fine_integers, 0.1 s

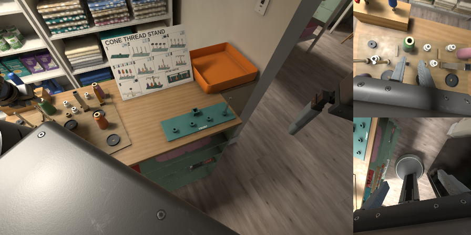R 361 -136 1269, 0 0 -100, 0 -100 0, 110. L 215 769 1017, 32 38 -87, 77 -64 1, 28. Base. Head 29 54. Camera 113 36 1526, 51 29 -81, 49 -87 0
36114,-13584,126916,-31399,-1,-15,11000,21515,76896,101704,-25789,-12110,-6871,2776,0,0,0,5112,9465

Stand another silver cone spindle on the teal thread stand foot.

36198,-13607,126898,-31403,-3,-30,11000,20748,77280,101478,-25748,-12143,-6829,2776,15,1,0,5105,9465
